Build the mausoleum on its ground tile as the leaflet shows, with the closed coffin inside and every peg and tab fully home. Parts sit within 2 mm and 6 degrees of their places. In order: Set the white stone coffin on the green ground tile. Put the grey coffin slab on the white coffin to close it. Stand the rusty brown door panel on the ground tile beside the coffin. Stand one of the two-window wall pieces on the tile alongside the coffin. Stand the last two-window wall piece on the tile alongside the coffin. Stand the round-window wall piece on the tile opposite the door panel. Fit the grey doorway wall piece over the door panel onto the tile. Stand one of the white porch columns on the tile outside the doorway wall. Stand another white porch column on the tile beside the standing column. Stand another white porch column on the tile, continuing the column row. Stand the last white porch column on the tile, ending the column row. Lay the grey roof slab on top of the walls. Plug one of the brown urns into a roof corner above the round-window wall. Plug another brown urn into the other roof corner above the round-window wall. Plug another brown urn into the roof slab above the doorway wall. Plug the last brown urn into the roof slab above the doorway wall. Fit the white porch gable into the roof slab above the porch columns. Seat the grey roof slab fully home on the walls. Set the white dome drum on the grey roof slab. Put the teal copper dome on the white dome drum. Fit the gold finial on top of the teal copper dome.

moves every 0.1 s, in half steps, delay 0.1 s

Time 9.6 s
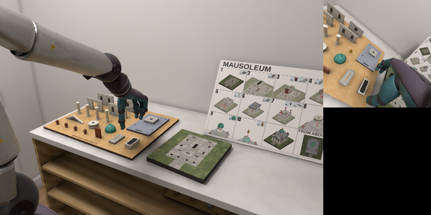C524 R476597441500600500550500587071t515503624i524589625m506590625r490540566l479539560e426506347

R501564497t500503500i500499500m500498500r500501500
R501544497t500508500i500497500m500494499r500500499l500500499
Rt500498500i500502500m500499500r500500501l500500501
hold
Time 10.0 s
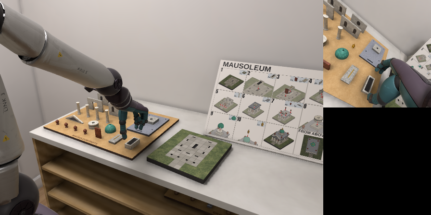C524 R476605441500600500550500587062t515509624i524586625m506586625r490540565l479539559e429506350

R499502498t500496500
hold
hold
R499512498
R499524498
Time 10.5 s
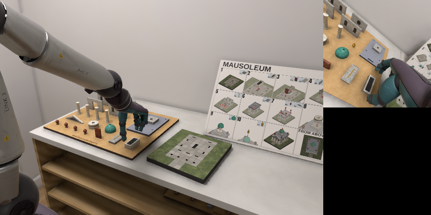C524 R476606441500600500550500587067t515506624i524588625m506588625r490540566l478539560e429506351

R499536498
R500540500
R499540498
R499536498
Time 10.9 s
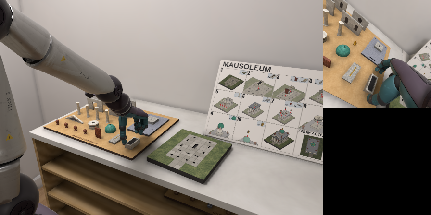C524 R476611441500600500550500587067t515506624i524588625m506588625r490540566l478539560e431506354

R501526497
hold
hold
hold
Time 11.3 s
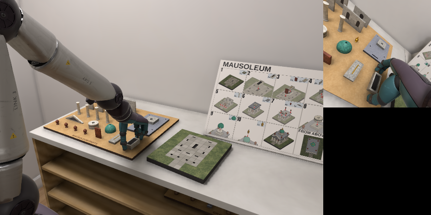C524 R476615441500600500550500587067t515506624i524588625m506588625r490540566l478539560e432507356

hold
Rt500505500i500495500m500495500
hold
Ri500495500m500495500
Rt500504500i500495500m500495500
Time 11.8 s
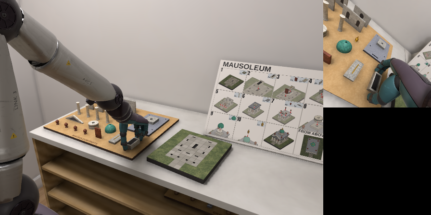C524 R476616441500600500550500587060t515509625i524584625m506584625r490540566l478539560e432507356

Rt500504500i500495500m500495500
Rt500504500i500495500m500495500
Rt500499500i500495500m500495500
Rt500503500i500499500m500498500l501500499
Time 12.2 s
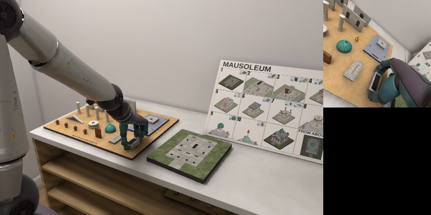C524 R476616441500600500550500587052t515512625i524579626m506579626r490540566l478539560e432507356

Rt500509499i499497500m500497499r500500498l501500498
Rt501515498i499495499m500495498r500500497l501500497
R499498498i499493499m500494498r500500497
R499490498t501515498i500491499m500491498r500500497l500500497
R502478499r500500497
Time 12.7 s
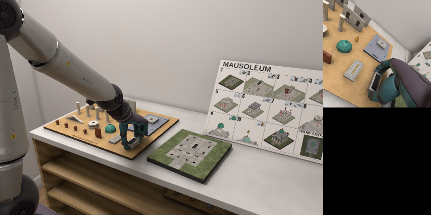C524 R476616441500600500550500587049t515514624i524579625m506579625r490540563l479539557e432507356

R514464498r500500497l500500498
R535452496500502500500i499492499r500500497l501501498
R570450492
R602454490500504500500r500501497l500501498
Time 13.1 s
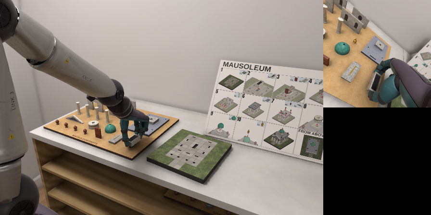C524 R478611441500600500550500587049t515514624i524578625m506578625r490540560l479540554e431507354

R627464488500504500500
R641470489500506500500
R646474487r499501499l500501499
R649476488500506500500
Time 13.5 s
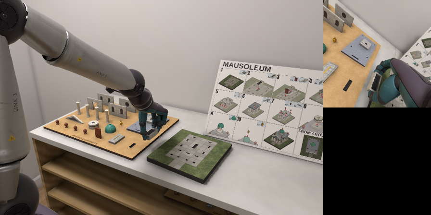C524 R495605440500600499552501585049t515514624i524578625m506578625r491541557l479541552e436507357

R646478487
R640484487500506500500r500501499l500500499
R618498488
R593516490
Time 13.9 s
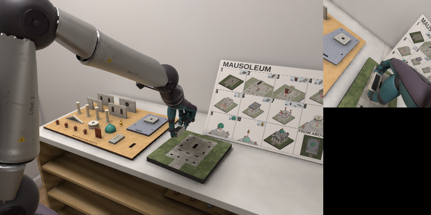C524 R518602439499600499554501584049t515514624i524578625m506578625r490542557l478542551e447510362

R558532493
R531540496
R510532498
hold
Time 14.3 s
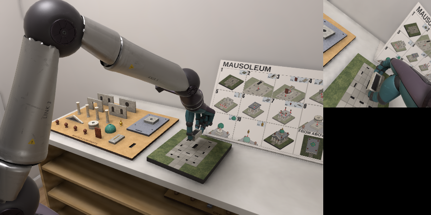C524 R531606438499600499555501583049t515514624i524578625m506578625r490542556l478541551e456514365

hold
hold
hold
R499506498
R499510498
